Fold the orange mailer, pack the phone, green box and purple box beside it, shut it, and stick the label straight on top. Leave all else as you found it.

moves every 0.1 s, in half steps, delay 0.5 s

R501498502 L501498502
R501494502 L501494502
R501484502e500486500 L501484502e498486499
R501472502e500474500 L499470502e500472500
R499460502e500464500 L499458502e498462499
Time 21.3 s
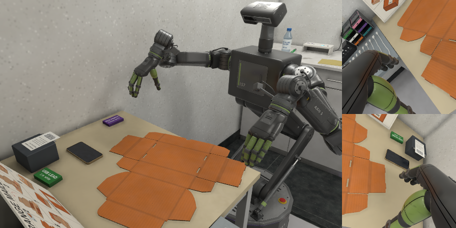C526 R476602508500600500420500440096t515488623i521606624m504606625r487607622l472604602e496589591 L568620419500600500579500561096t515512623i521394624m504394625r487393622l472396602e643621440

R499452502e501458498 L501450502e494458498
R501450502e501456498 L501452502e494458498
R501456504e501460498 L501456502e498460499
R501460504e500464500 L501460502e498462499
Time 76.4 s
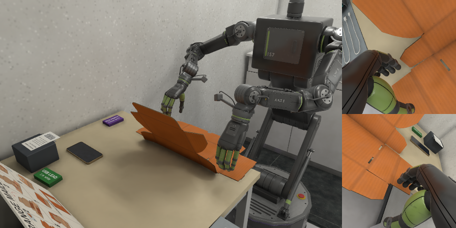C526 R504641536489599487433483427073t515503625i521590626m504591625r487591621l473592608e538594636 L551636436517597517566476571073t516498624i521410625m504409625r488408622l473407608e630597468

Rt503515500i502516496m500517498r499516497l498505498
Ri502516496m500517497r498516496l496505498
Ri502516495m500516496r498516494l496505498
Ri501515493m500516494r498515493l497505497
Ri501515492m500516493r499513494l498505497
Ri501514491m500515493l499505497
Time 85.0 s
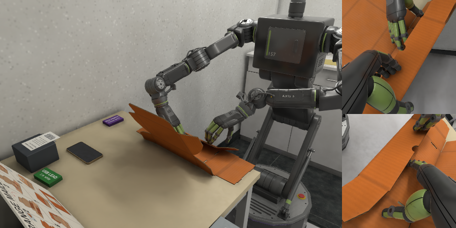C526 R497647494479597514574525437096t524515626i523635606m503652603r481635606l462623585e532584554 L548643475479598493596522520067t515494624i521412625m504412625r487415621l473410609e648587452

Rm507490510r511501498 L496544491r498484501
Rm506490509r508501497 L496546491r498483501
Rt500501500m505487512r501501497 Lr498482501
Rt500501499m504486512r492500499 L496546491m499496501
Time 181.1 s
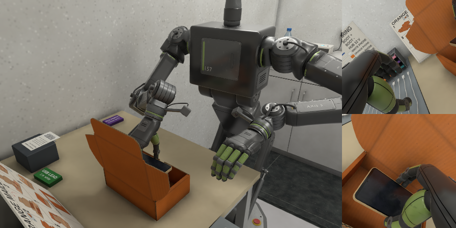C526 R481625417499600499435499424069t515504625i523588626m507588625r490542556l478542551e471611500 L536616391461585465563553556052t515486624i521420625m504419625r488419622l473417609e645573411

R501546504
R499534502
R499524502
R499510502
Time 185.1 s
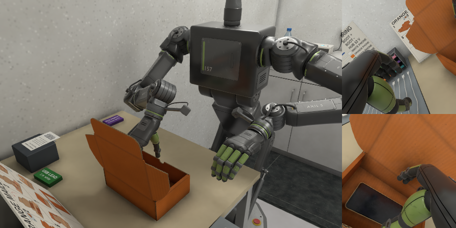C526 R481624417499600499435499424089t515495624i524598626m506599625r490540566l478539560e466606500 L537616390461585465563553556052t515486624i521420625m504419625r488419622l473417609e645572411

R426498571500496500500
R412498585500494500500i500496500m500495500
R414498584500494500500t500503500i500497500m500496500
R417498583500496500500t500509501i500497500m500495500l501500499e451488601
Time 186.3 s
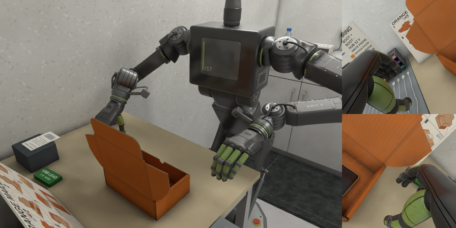C526 R445624448499600499440499420065t515509625i523589626m506588625r490540565l479539559e447602539 L537616391461585464563553556052t515486624i521420625m504419625r488419622l473417609e645572411

R399500451499496502500
R403504452499496502500
R410512456498496501500
R429534466498496501500
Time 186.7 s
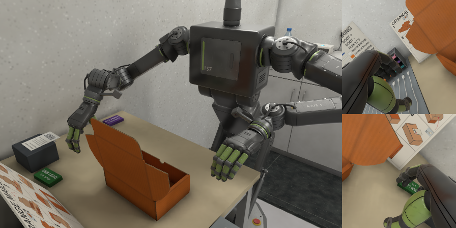C526 R422624442500600500443500418074t515502624i523591626m506591625r490540567l479539560e445598535 L536616390461585464563553556052t515486624i521420625m504419625r488419622l473417609e645572411

R451550476
R477534487
R497510497
hold
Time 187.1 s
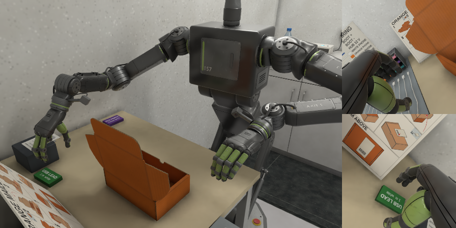C526 R400625432501600500446500416074t515502624i523591626m506591625r490540566l479539559e445591520 L536616390461585464563553556052t515486624i521420625m504419625r488419622l473417609e645572411

hold
R504530509500502500500
R506562516500504500500
R506564516500504500500
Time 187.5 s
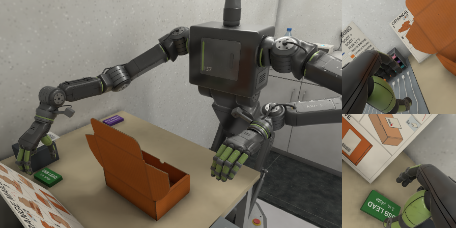C526 R393632428500600499447500415074t515502624i523591626m506591625r490540566l479539559e446590513 L536616390461585465563553556052t515486624i521420625m504419625r488419622l473417609e645572411

R504548509
R503534505
R503526503
R502512501
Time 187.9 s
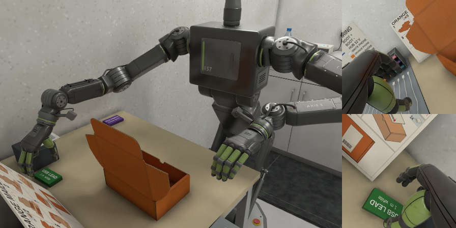C526 R394641431500600500445500416074t515502624i523591626m506591625r490540566l479539559e447593515 L537616390461585465563553556052t515486624i521420625m504419625r488419622l473417609e645572411

hold
Rt501501500
hold
Rt501507500i500495499m500494500
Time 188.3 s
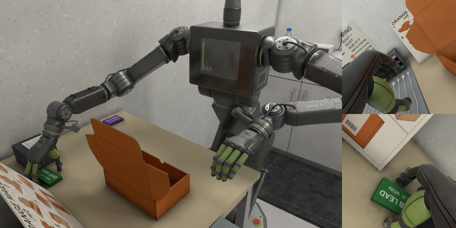C526 R394648431500600499445499417075t515501624i523591626m506591625r490540566l479539559e449596515 L536616391461585464563553556052t515486624i521420625m504419625r488419622l473417609e645572411

Rt501513500i500489499m500488500
Ri500489500
Rt500513500i500487500m500488500
Rt500513500i500489500m500490500
Rt500512500i500495500m500496500
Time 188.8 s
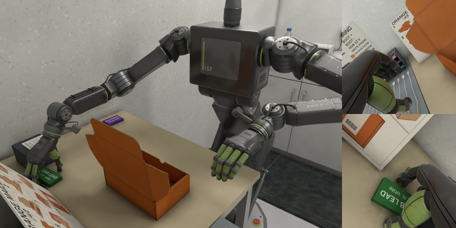C526 R394648431500600499445499417074t514501624i523590626m506591625r490540566l479539559e449596514 L537616390461585464563553556052t515486624i521420625m504419625r488419622l473417609e645572411

Rt501512500i500496500m500496500
R501506502t501504500i500499500m500499500r500500499
Rt501510499i500496499m500496499r500500497l500500498
Rt501515498i499493499m500493498l501500497
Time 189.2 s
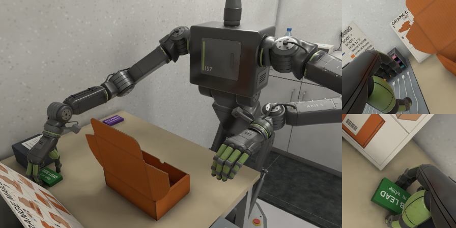C526 R394648431500600500445500417048t514510624i523574625m506574625r490540566l479539559e449596514 L537616390461585464563553556052t515486624i521420625m504419625r488419622l473417609e645572411

Rt501517498r500500497
Rt502518498i499492499m500493498r500500497l501501497
Rt502518498m500492499r500500497
Rm500492498r500500497l500500498
Rr500500497l500500498
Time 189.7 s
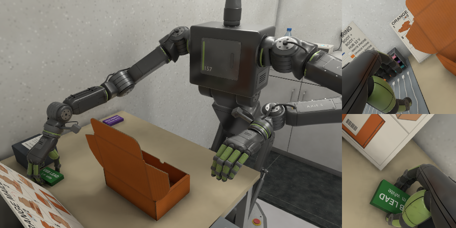C526 R394648431500600500445500417046t514511624i524572625m506573625r490540564l479539558e449596514 L537616390461585465563553556052t515486624i521420625m504419625r488419622l473417609e645572411

hold
Rr500501497l500501498
hold
hold
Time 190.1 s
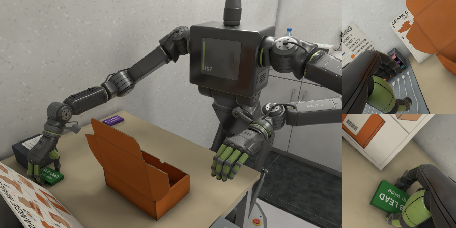C526 R394648431500600499445500417045t514512624i523572625m507572625r490540561l479540555e449596514 L537616390461585464563553556052t515486624i521420625m504419625r488419622l473417609e645572411

Rr499501499l500501499
hold
hold
Rm499493498r500501499
hold
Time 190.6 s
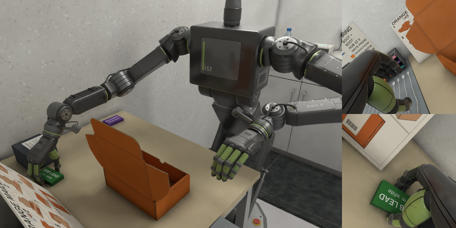C526 R394648431500600499445500417045t514512624i523572625m507572625r490541557l478541551e449596514 L537616390461585464563553556052t515486624i521420625m504419625r488419622l473417609e645572411

hold
R499488502
R501470502
R501434502
R503408505
R516408509
R533426515500502500500
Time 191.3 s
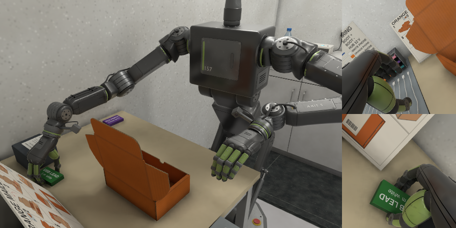C526 R394647431500600500445500417045t515512624i523572625m506572625r490542556l478541551e449596514 L537616390461585465563553556052t515486624i521420625m504419625r488419622l473417609e645572411

R551452525
R570470532500502500500
R585486538501504498500
R594496543501504498500
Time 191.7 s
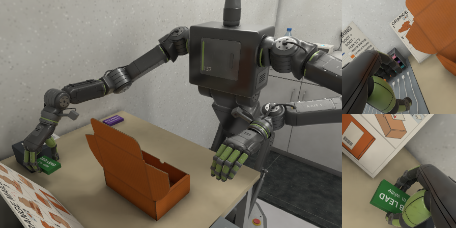C526 R396629432499600499445499417045t515512624i523572625m506572625r490542556l478541551e446592518 L536616391461585464563553556052t515486624i521420625m504419625r488419622l473417609e645572411

R596500543501504498500e503520551
R596500541
R597500539502502499500
R596500537502504499500t500518498i500492498r500501500
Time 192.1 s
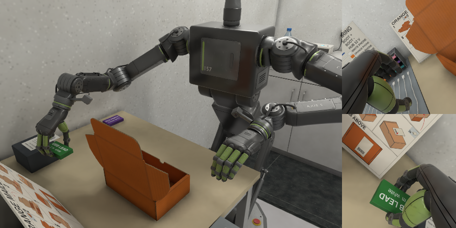C526 R410623438499600499443499418045t515512624i523572625m506572625r490542556l478541551e445596529 L536616390461585465563553556052t515486624i521420625m504419625r488419622l473417609e645572411

R592502519
R590502498501502498500
R585502472501504498500
R580502452
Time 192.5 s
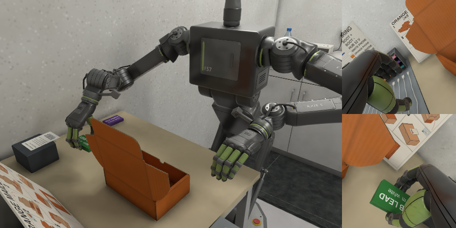C526 R431623446499600499441498420045t515512624i523572625m506572625r490542556l478541551e446601539 L536616391461585465563553556052t515486624i521420625m504419625r488419622l473417609e645573411

R577502439502504501500
R575500432
R576500430501504498500
R576500430e545498415
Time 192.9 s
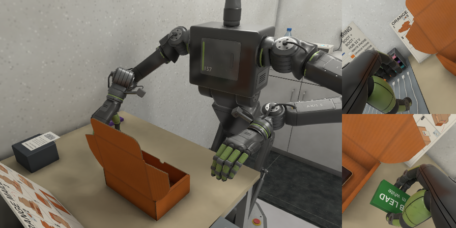C526 R451624446499600499438499421045t514512624i524572625m506572625r490543556l478541551e450606535 L536616391461585464563553556052t515486624i521420625m504419625r488419622l473417609e645573411

R576500430500502500500e545494419
R568500436498504501500e548492426
R541500464
R513498491
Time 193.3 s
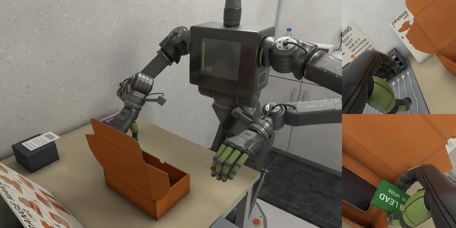C526 R467625430500600500436500423045t514512624i524572625m506572625r490543556l478541551e458609515 L537616390461585465563553556052t515486624i521420625m504419625r488419622l473417609e645573411

hold
hold
hold
hold
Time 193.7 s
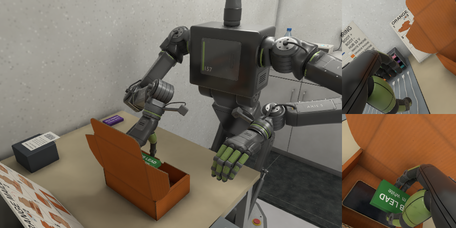C526 R481625417499600500434499425045t514512624i524572625m506572625r490543556l478541551e467607500 L537616390461585465563553556052t515486624i521420625m504419625r488419622l473417609e645572411

R501534502
R501570502501498498500
R499576504
R499560504
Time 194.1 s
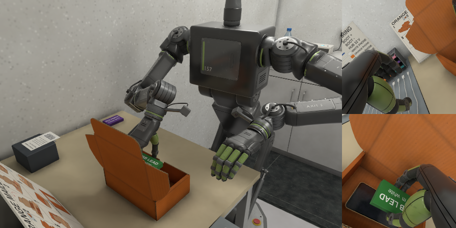C526 R481625417499600499434499425045t514512624i524572625m506572625r490543556l478541551e467607500 L536616391461585465563553556052t515486624i521420625m504419625r488419622l473417609e645573411

R499548504
R499534502
R501518502t502518498i499492499m500492498
hold
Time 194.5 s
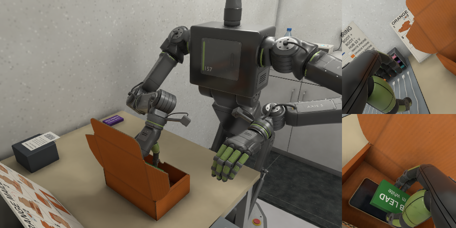C526 R481639417500600500435500424045t514512624i524572625m506572625r490543556l478542551e469612504 L537616390461585465563553556052t515486624i521420625m504419625r488419622l473417609e645572411

hold
R499500504t501509499i499496499m500496499
Rt499500500i500500499m499500500
Rt500498500i500502500m500502500
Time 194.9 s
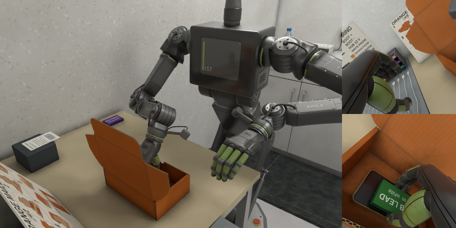C526 R481645417500600500435500424045t514512624i524572625m506572625r490543556l478541551e470615506 L537616390461585465563553556052t515486624i521420625m504419625r488419622l473417609e645572411

Rt500496500i500504500m500504500
Rt500491500i500514500m500514500r500499502l500499501
Rt500492500i500516500m500516500r500500504l500499504
Rt500499500i500515500m500515500r500499504l500499503
Rt501503500i500506500m500510500r500497504l501499506
Rt501504500i500499500m500501500r500498504
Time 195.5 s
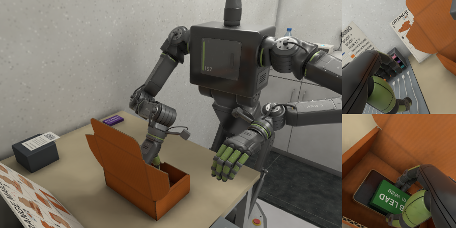C526 R481645417500600500435500424049t514509624i524574625m506574625r490543556l478542551e470615507 L537616390461585465563553556052t515486624i521420625m504419625r488419622l473417609e645572411

Ri500496500m500496500r500499505
R499486502m500495500l500500502
R499468502i500498500
R499448502
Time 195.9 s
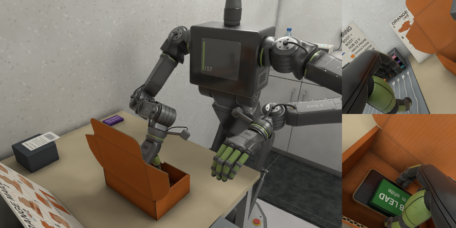C526 R481646417500600500435500424071t515505624i524591625m506592625r490540561l479540557e470615507 L537616390461585465563553556052t515486624i521420625m504419625r488419622l473417609e645573411

R499434502e487474478
R499426502
R499420502e485464471
R501436502e484466477
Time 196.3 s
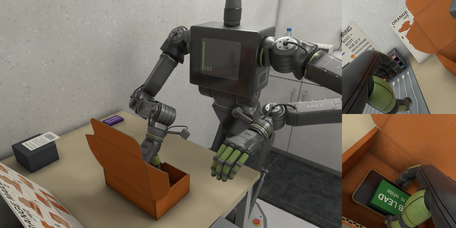C526 R481643417500600500435500424065t515507624i524587625m506587625r490540565l479540559e470614506 L537616390461585465563553556052t515486624i521420625m504419625r488419622l473417609e645572411

R499470502
hold
R499498504
hold
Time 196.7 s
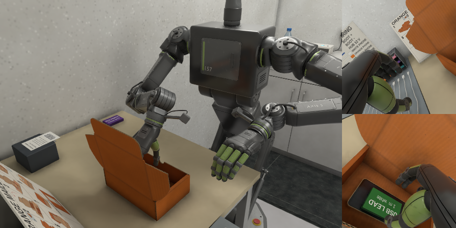C526 R481625417500600499435499424065t515507624i524586625m506587625r490540566l479540559e467608501 L537616390461585465563553556052t515486624i521420625m504419625r488419622l473417609e645572411

B498503499
R499498502 B490512495
B481525490
B474535486
B469541485
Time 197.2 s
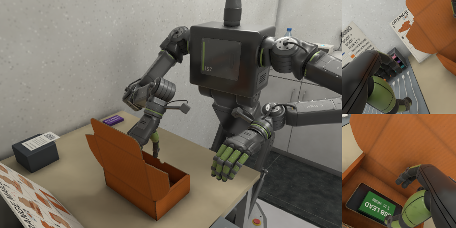C526 R481623417500600500435500424065t515507624i524586625m506587625r490540566l479540559e465605500 L537616390461585465563553556052t515486624i521420625m504419625r488419622l473417609e645573411

B468542485
B472537486
B480527489
B489515494
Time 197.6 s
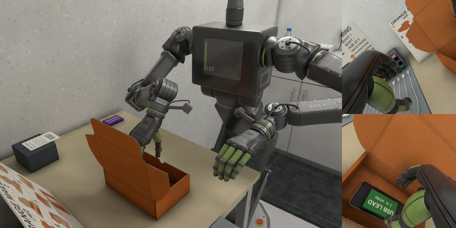C526 R486624419501600500433500426065t515507624i524586625m506587625r490540566l479540559e477605502 L542616391460585465565553555052t515486624i521420625m504419625r488419622l473417609e655572408

hold
hold
hold
hold
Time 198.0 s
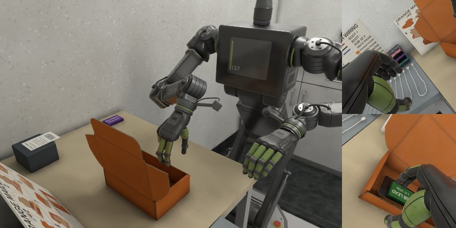C526 R508623421499600500430499429065t515507624i524586625m506587625r490540566l479540559e497605505 L562616391458585467567553552052t515486624i521420625m504419625r488419622l473417609e670573404

hold
hold
hold
hold
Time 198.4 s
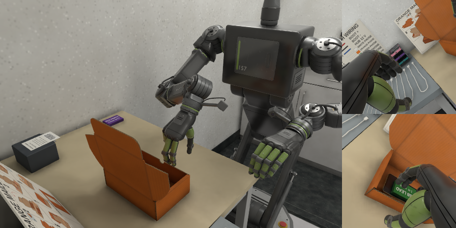C526 R506624422500600500430500429065t515507624i524586625m506587625r490540566l479540559e498605506 L560616391458585467567553552052t515486624i521420625m504419625r488419622l473417609e670573403

hold
hold
R471498544t500488500i500512500m500512500
R441498585t500481499i500517500m500519501
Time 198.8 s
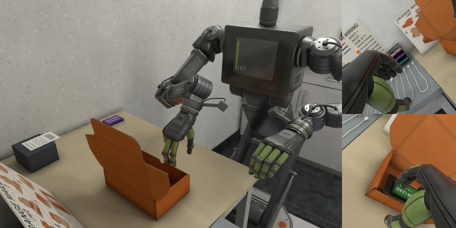C526 R508623422500600500430500429065t515507624i524586625m506587625r490540566l479540559e498605505 L562616391458585467567553552052t515486624i521420625m504419625r488419622l473417609e671572404

R428498602m500517500
R428498600i500507499
R431498597i500503499e460490607
R431498597
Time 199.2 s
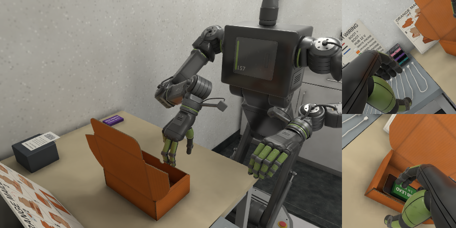C526 R507623423500600500430500429066t515506624i524587625m506587625r490540566l479540559e496606509 L561616391458585467567553552052t515486624i521420625m504419625r488419622l473417609e671573403

R431498597
R431500597
R431500597
R431498597
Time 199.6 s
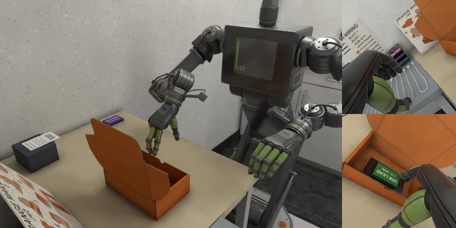C526 R491623444500600499430499429096t515488623i524604625m506606625r490540566l479540559e487607532 L561616391458585467567553552052t515486624i521420625m504419625r488419622l473417609e671572404

R431498597
R431498597e505414616
R431498597
R431498597
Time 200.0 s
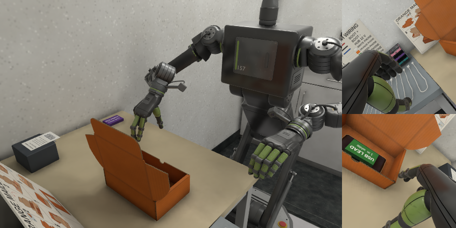C526 R476623466500600500430500429096t515488623i524605624m506606625r490540566l479540559e483600559 L561616391458585467567553552052t515486624i521420625m504419625r488419622l473417609e671572404

R431500597
R432498595e516314540
R434496594e520332512
R434496594e523380500
